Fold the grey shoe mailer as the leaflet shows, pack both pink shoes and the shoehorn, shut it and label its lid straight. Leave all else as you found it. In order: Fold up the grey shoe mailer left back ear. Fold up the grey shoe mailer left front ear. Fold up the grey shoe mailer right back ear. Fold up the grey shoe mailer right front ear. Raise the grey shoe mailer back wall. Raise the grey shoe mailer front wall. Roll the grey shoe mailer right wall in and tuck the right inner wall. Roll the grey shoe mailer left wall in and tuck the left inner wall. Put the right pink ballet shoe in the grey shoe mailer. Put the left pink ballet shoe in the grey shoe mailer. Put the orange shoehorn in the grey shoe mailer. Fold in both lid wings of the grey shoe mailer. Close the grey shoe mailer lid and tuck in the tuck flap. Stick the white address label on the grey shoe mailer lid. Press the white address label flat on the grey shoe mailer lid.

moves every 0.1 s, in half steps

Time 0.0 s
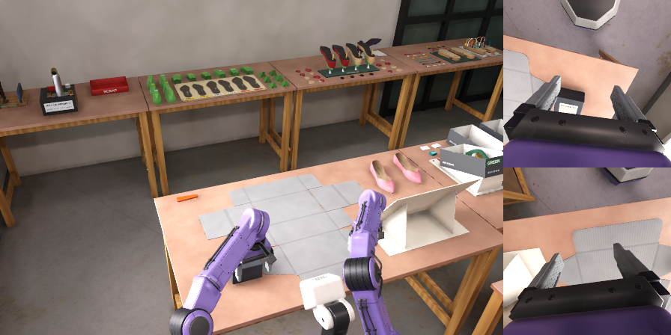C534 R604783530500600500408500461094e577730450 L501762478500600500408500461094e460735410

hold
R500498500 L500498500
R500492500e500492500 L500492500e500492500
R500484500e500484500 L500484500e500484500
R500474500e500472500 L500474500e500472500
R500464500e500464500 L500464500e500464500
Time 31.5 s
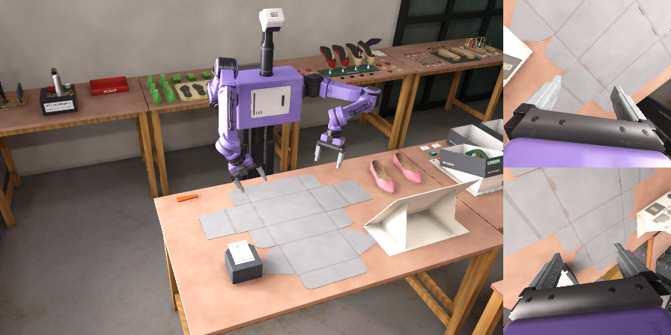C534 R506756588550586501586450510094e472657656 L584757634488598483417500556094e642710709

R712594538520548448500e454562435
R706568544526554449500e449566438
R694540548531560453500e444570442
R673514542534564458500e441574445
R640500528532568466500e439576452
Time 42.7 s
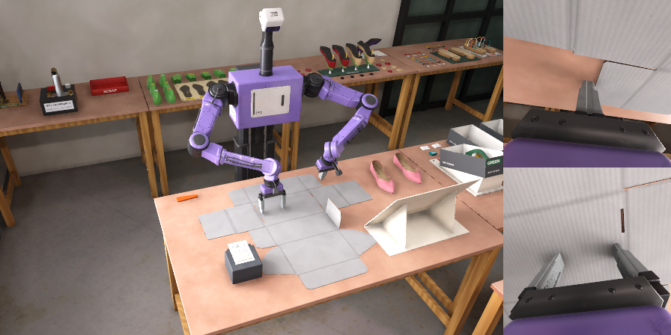C534 R524814620506598484406500465094e441739641 L589812684489595529406500465000e645729728

L482520495
L482510491
hold
hold
hold
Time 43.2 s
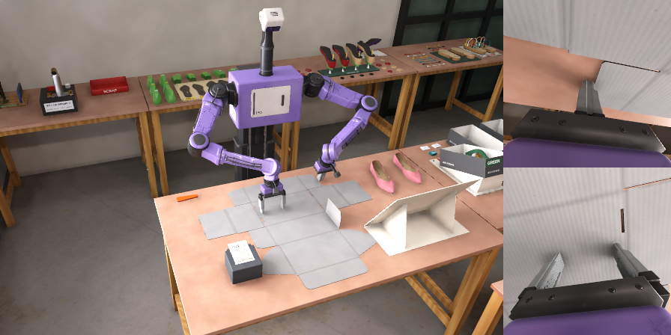C534 R524814620506598484406500465094e441739641 L588814684490595530406501465000e644731725

hold
hold
L494494494500502507500
R500526500 L496480493496502512500
L494464492492500524500
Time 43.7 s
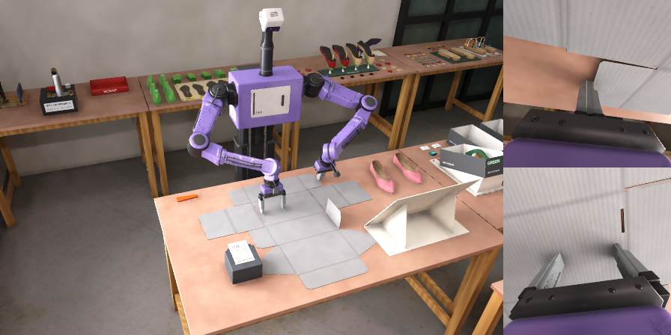C534 R524814620506598484406500465094e441739641 L587813684488595530406499465000e644731726

R500526500 L492452491487500535500
L484444487485500542500
L472440483484500544500
L457444479487500535500
L440452473
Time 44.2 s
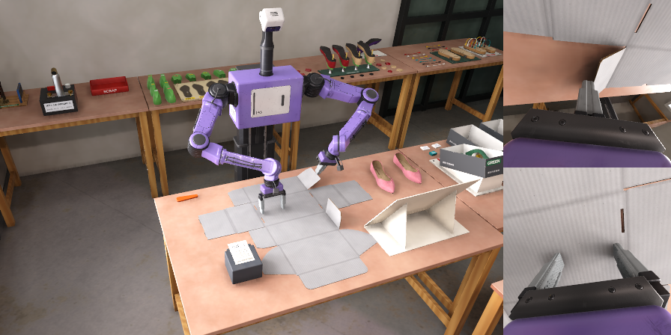C534 R524814620506598484406500465094e441739641 L582801682463591521410471467000e647725735

L424466467500500500500
L414482462508500480500e473538403
L414494462512500468500
L416504465515500461500
L422518466513500462500
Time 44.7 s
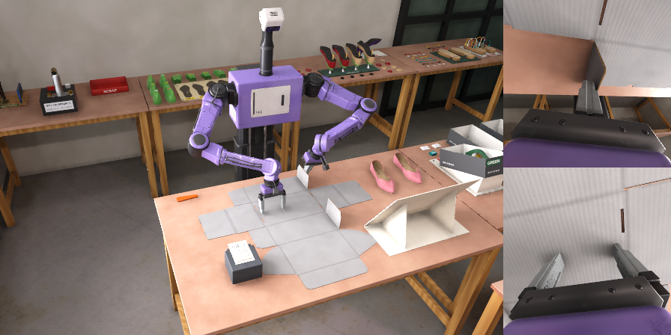C534 R524814620506598484406500465094e441739641 L566798676477594526407487466000e642731718

L428530469511500466500
L438544472507500478500
L448554477
L463556481
L477552487
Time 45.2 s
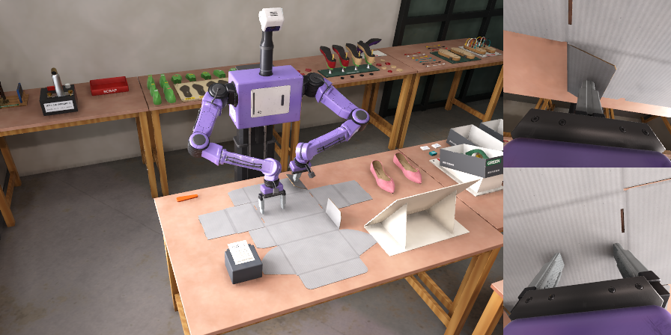C534 R524814620506598484406500465094e441739641 L555806672489595530406500465000e629737700

L487542492
L493534493
L497522495
hold
hold
L500506493
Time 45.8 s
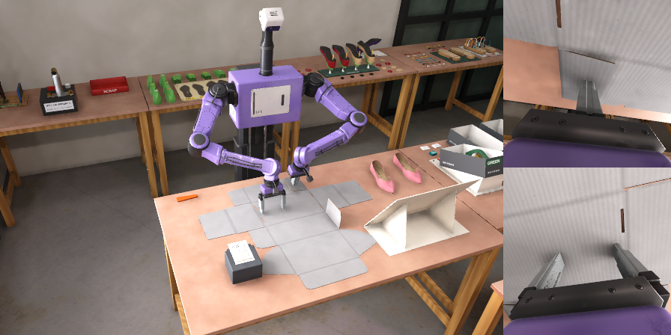C534 R524814620506598484406500465094e441739641 L553811671489595530406500465000e627740699

L503488476
L507468457500504500510
L509464431488520501500
L509470421477542498508
L509482417468558500500e485470467
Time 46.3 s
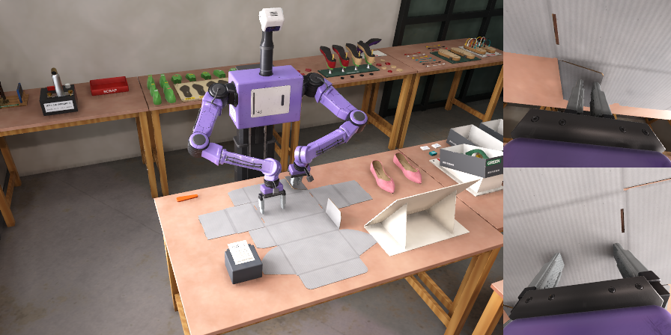C534 R524814620506598484406500465094e441739641 L554807663491596527404499474017e626736695

R500522500 L509488414464566497509
R500496500 L508490412463568499500
R498472497 L509492414464568497513
R492458484 L507494425471570500500
R480452463497500499476 L508500444481572501515
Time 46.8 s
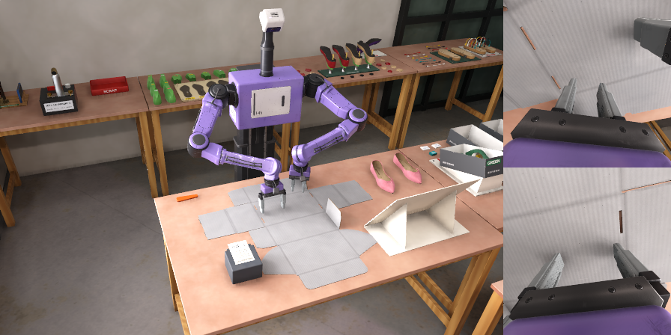C534 R524811619506599484406500465094e440737640 L556805646500600505402499521040e623730689

R457466430494500499500 L506506459489574502500
R437480396491500497464e458484509 L508512466496576501515
R424490370489500495500 L506516467498576501500
R418494360488500496476 L508518466500576500515
R416494359487500495500 L508518468500576500500
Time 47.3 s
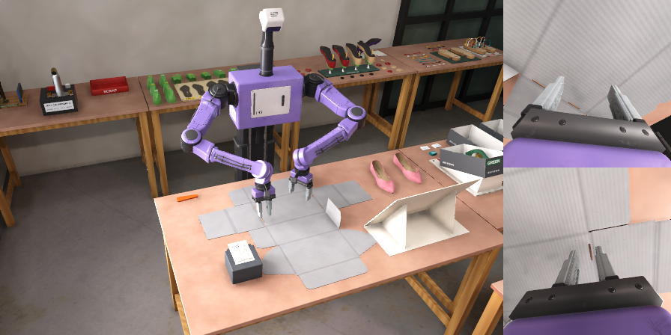C534 R514806603507598480406500465033e432733641 L557806639500600500422500563083e621726686

R418494360487502495477 L507516471500576500509e487494487
R418494360487502495500 L506518474500570500500e485500488
R423498368487500495500 L505522479500558500500
R445518404489500498500 L504528485500538500500
R472540449 L503534493
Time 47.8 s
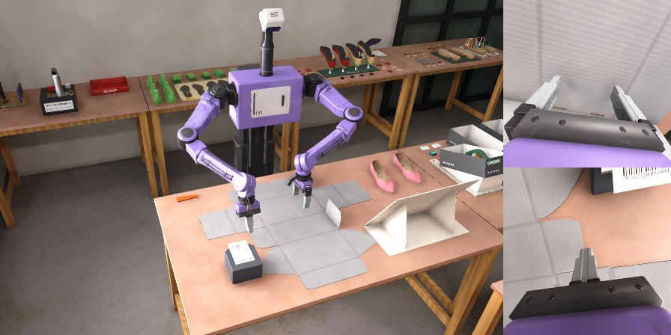C534 R497806573511595471406500465000e429732642 L558811633500600500463500593094e618726684

R496552483 L501538497
R508550502 L500538500
R516534506 L500528500
R523522509
R521512505
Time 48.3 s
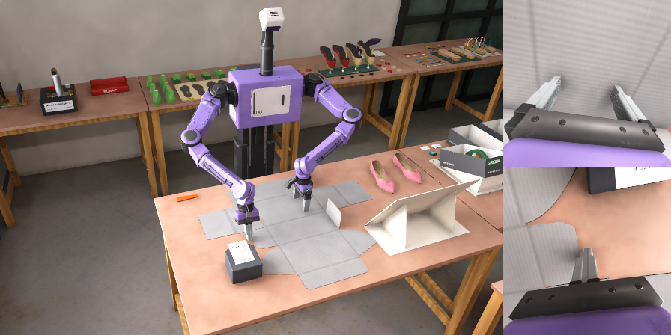C534 R498814572511595469406499465000e433735642 L558814633500600500465500594094e617728683

hold
hold
hold
R509492499504498495500 L500522500
R510478500505498489500 L500524500
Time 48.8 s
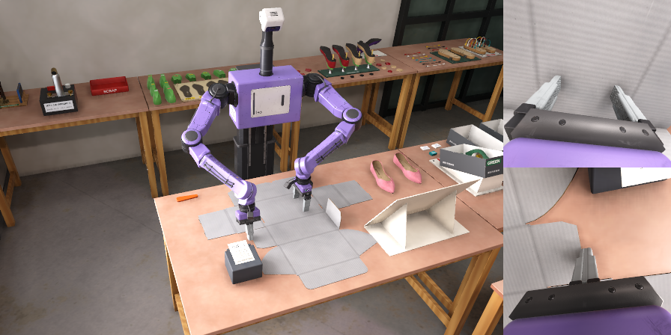C534 R498814572510595469406499465000e434735642 L558814633500600500465500594094e617728683

R513464501510500476500
R517454503513500465500e465502516
R525448505517500457500
R534444508517500454500
R551446514514500464500
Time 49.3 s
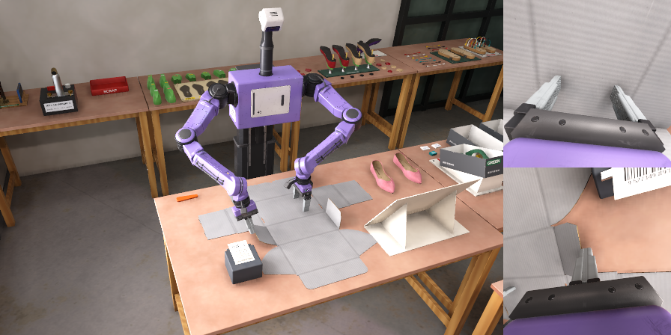C534 R501804573533592478409524467000e428735644 L558814633500600500465500594094e617728683

R565454521
R583470526500498500500
R591486528493498519500
R590496529488498532500
R584504528485500539500 L501524502500500500500
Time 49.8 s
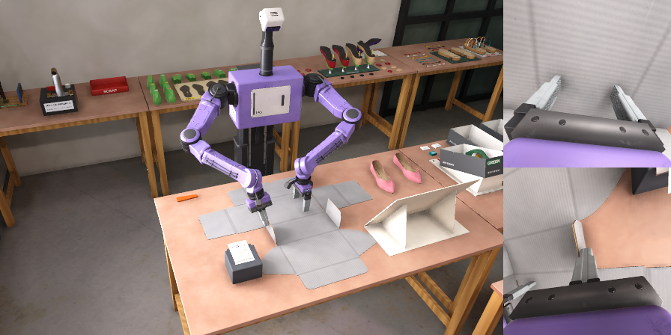C534 R517798579528593476408519465000e433733641 L558814633500600500465500594094e617728683

R578518527485500539500
R573530523486500533500
R564544520491500523500
R553552515
R538554510
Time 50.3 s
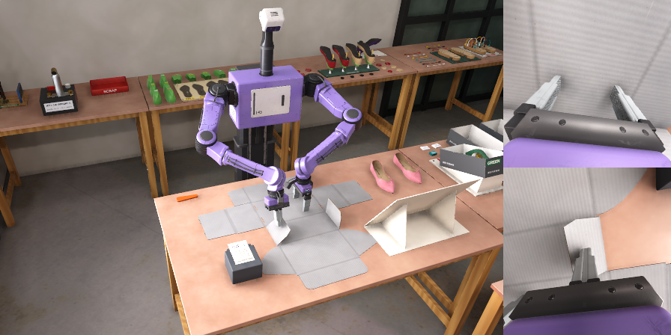C534 R530805584511595469406500465000e450733636 L558814633500600500465500594094e617728683

R526552506
R515544504
R508534502
R504522499
hold
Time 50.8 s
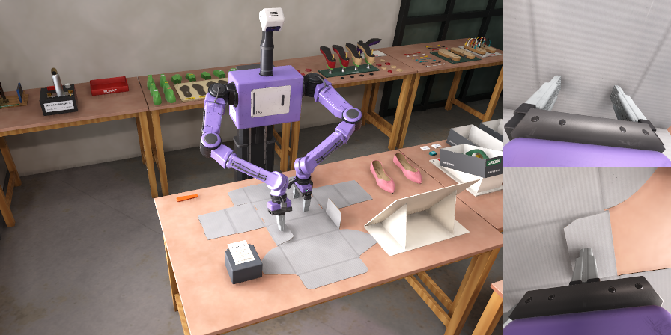C534 R532811585511594469406500465000e454737637 L558814633500600500465500594094e617728683

hold
R501506502
R493490519503500501500e479500502
R481472544507500503500
R457466582522500507500
R431468609535500513500
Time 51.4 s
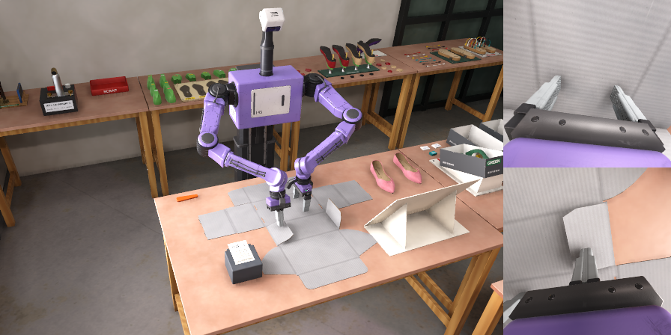C534 R530808591510595472406500465000e450735637 L558814633500600500465500594094e617728683

R408484625546500517500
R395494624548500518500
R382504611543500517500
R373512601539500515500e404490533
R365516594535500513500
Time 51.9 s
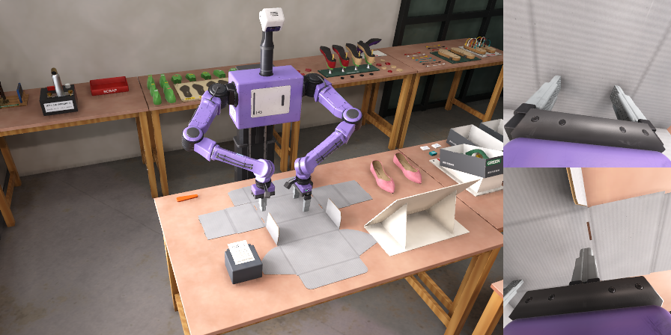C534 R510806614500600499406499465000e433730640 L558814633500600500465500594094e617728683

R364518592535500513500
R363516590533500514500
R365516589533500514500
R363516590532500512500
R371518585531502510500
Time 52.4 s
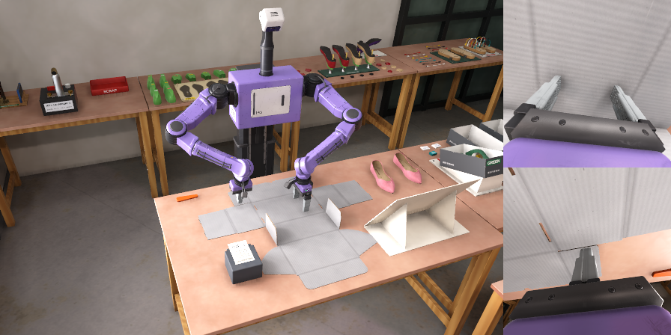C534 R485809631492598518406499465000e414727650 L558814633500600500465500594094e617728683

R407526563523500509500
R451532535
R494528516507500503500
R516520506
R518510505
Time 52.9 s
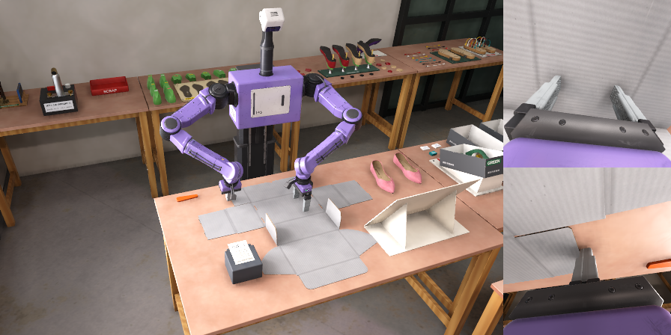C534 R472814641488595530406500465000e409726655 L558814633500600500465500594094e617728683

hold
hold
hold
R509492499504498495500
R509478499507498488500 L500526500
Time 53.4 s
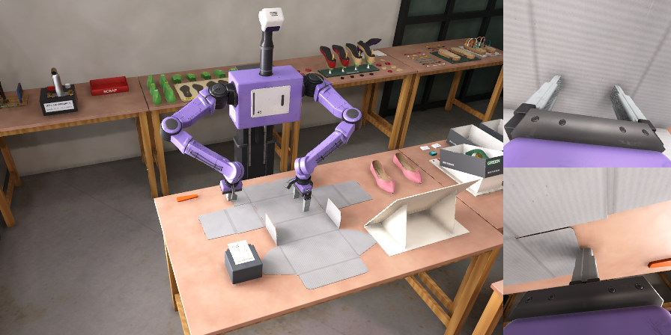C534 R472814642488595530406499466000e409727654 L558814633500600500465500594094e617728683

R511462498510498476500
R514452500514500464500
R523444502517500457500
R533440506517500454500
R547444512513500465500
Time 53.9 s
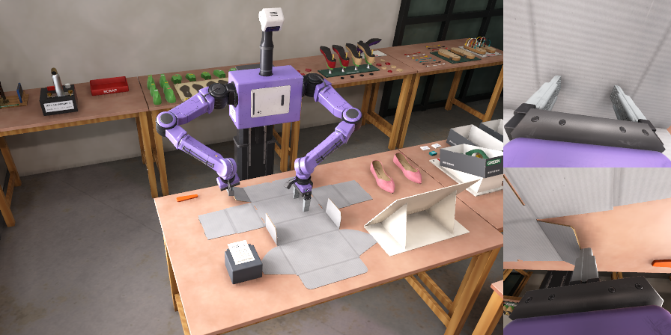C534 R475805642507592538408521466000e404722659 L558814633500600500465500594094e617728683

R563452518e500500500
R579468524500500500500e528520474
R590482529493500519500e555530449
R590496529488500532500
R586504527486500536500
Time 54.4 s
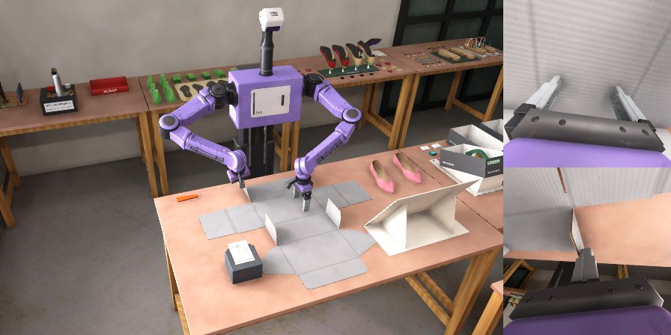C534 R489798648507592538408521466000e409725654 L558814633500600500465500594094e617728683

R579518524486500536500
R573530523488500532500
R564544520491500523500
R553552515
R538554510
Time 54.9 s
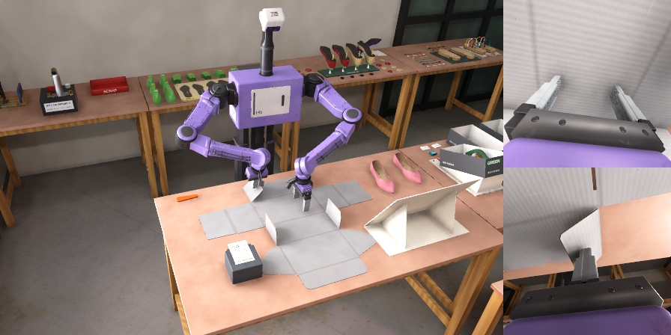C534 R503804653488595530406499465000e429731642 L558814633500600500465500594094e617728683

R526552506
R514544503
R507534500
R503522498
hold
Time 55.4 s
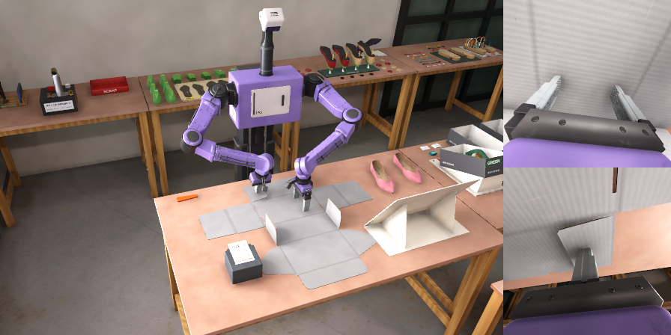C534 R506811654488595530406499465000e433735642 L558814633500600500465500594094e617728683

hold
R500504500
R496486515
R491468533501504502500
R485462549499522506500
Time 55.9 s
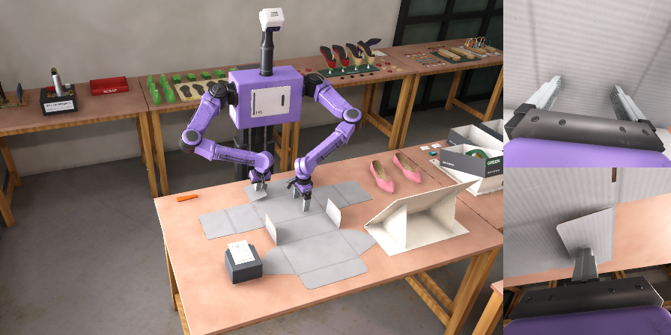C534 R506810656488595530406499466000e432735642 L558814633500600500465500594094e617728683

R482468548495544513500
R479480548492562517500e469512521
R478486546490570521500e470518523
R478488546490574521500
R478486546490574521500
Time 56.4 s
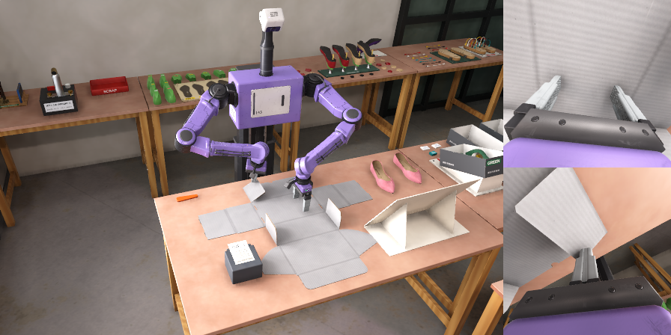C534 R501804668489595528401486509000e426736646 L558814633500600500465500594094e617728683

R478486546490574521500
R478488542490574521500
R475492527493570522500
R470494506495566521500
R464496490495562521500
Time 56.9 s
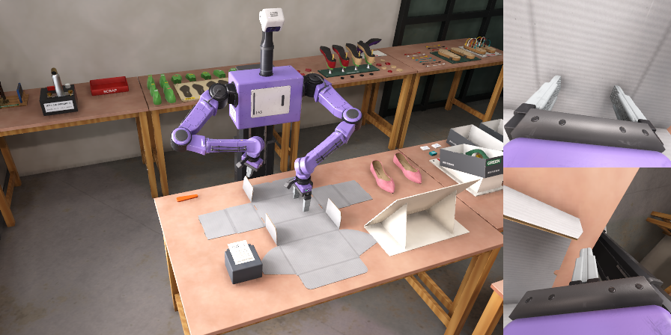C534 R496802674490596528420475555000e420738650 L558814633500600500465500594094e617728683

R463496484496560519500
R463498481495560518500
R463498481495560518500
R462498480495560518500
R465498480495556518500
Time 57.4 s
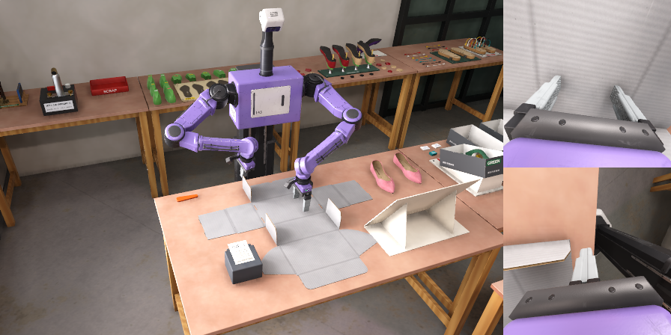C534 R489801671489595528453470583000e413735655 L558814633500600500465500594094e617728683

R475500485497540514500
R486500490
hold
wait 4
R503502493
R502504492
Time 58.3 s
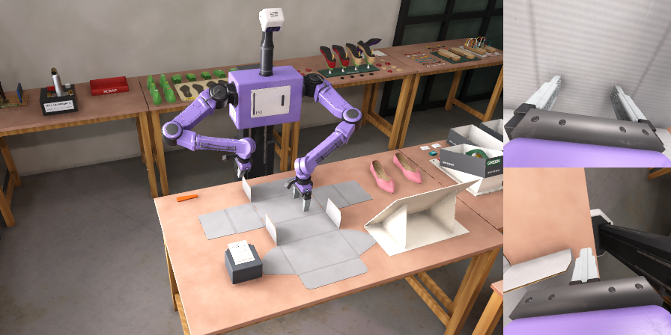C534 R486801670489595529466469589000e410734657 L558814633500600500465500594094e617728683

hold
hold
R501502494
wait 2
R507502481e504508499
R511500471
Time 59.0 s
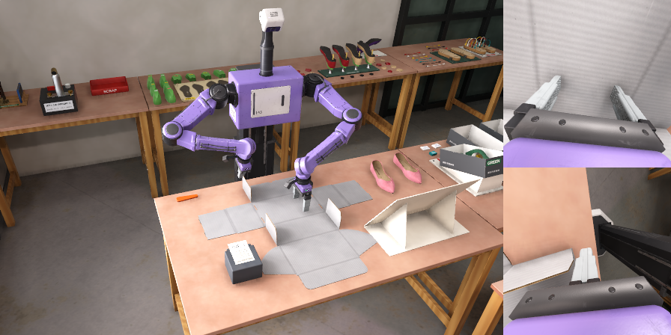C534 R486801669489595529466469589000e410734657 L558814633500600500465500594094e617728683

R514492464500502500500
R514482464497500499500
R513468462496500498500
R514458457493500497500
R519448446491500497500
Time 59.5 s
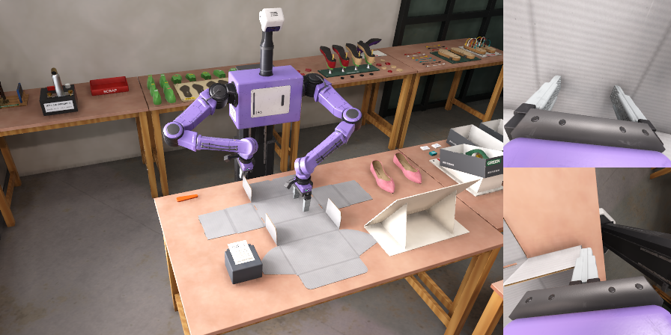C534 R489796664489596527467471590000e412733655 L558814633500600500465500594094e617728683

R523444438488500496500
R528444428487500495500
R530450419486500493500
R532458408486500493500
R536468400486500493500
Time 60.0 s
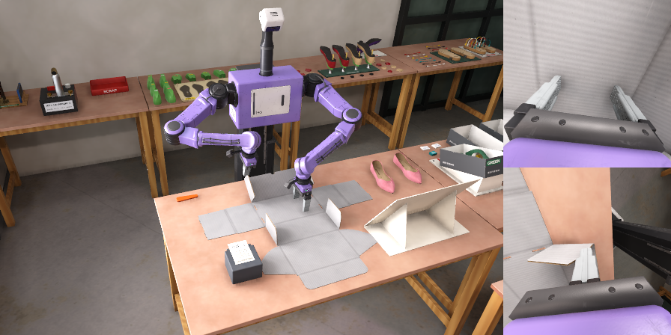C534 R493785652492598520466478591000e415729650 L558814633500600500465500594094e617728683

R536482396486500493500
R536494396487500495500
R535510399487500495500
R533520405488500496500e534512482 L501526502
R529528418489500495500
